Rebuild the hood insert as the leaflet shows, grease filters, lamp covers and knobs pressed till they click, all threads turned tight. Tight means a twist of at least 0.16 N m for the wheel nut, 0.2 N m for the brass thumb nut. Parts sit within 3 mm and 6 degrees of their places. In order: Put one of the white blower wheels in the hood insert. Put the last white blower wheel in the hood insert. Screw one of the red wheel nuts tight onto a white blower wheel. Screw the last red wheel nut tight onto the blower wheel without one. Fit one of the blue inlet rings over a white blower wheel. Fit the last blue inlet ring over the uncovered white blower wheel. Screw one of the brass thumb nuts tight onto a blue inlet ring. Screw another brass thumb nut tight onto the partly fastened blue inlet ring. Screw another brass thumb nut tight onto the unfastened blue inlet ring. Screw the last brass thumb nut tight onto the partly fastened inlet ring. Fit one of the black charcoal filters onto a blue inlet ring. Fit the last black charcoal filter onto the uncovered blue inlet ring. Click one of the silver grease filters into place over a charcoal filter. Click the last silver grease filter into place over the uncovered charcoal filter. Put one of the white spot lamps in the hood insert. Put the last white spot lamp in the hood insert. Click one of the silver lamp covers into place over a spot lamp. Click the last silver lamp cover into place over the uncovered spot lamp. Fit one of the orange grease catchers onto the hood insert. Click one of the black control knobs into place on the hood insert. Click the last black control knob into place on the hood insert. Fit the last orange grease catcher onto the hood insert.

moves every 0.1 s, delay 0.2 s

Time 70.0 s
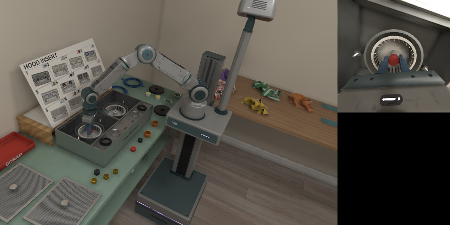C534 R431734523500600500474500403029e492624560

R501500499500554499500
R501500499500555499500
R501500500500555499500
R501500500500554499500e506499479
R502500500500554499500
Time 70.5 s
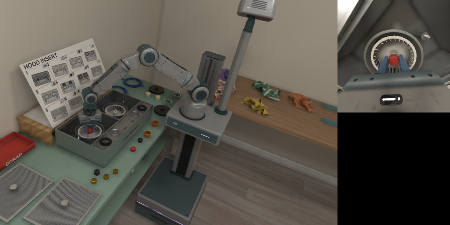C534 R430734523499600500404499472029e495622551

R502501499500555498500
R502501499500555498500
R503501499500554498500
R503501499499554498500
R503501499499554498500
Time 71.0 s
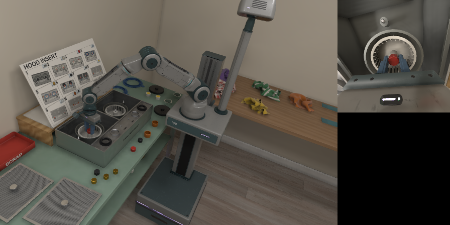C534 R430734523499600500426499567029e499622541

R503501499499554498500
R503501498499554499500
R504501498499555499500
R504501498499555499500
R504501497499554499500
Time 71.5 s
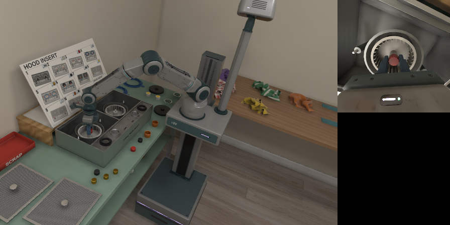C534 R430734524499600501508499600029e501624534

R504501497499554499500
R503501497499554499500
R503501497499554499500
R503502496499554499500
R503502496499555499500
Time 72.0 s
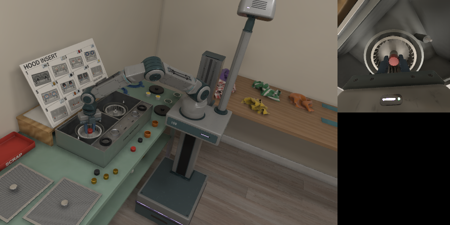C534 R430734524499600501593500536029e505628523

R503502496499555499500
R502502496499542499500
R502502496499520499500
R502502496499505500510
R502502496499500500506
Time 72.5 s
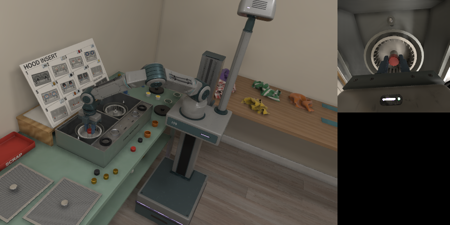C534 R430734524500600501591501459029e507632518

hold
hold
hold
R501501498499499499500
R501500499499486499500
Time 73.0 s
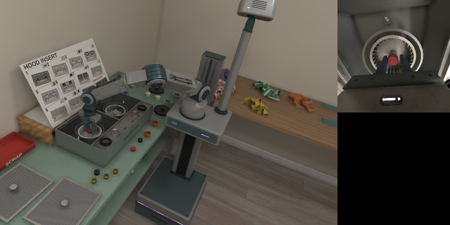C534 R430734523499600501591501458035e507632517

R501500499500464500500e498495507
R501499500500448500500
R501499501500443500500
R500499501499442500500
R500500501499442500500
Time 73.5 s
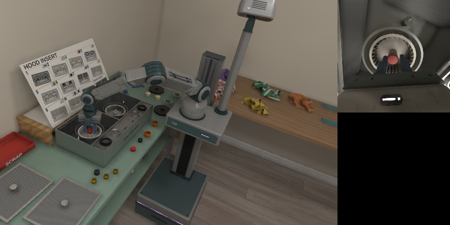C534 R431734523500600500597500523035e506629522

R499500501500443500500
R500500500500443501500
R500499499500442501500
R501499500500442500500
R500500500500443500500
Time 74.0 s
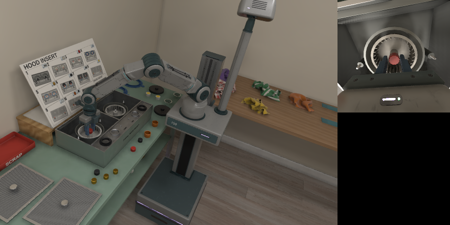C534 R431734523500600500525500597035e502624531

R499500500500443500500
R500499500500443500500
R500500500499443500500
R500500500499443500500
R500500500500443501500
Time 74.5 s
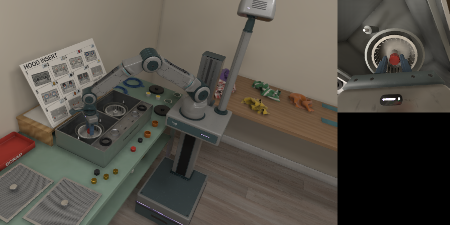C534 R431734523500600500427500569035e499623541

R500500500500443501500
R500500500500443500500
R500500501500443500500
R500500501500443500500
R501500501500443500500
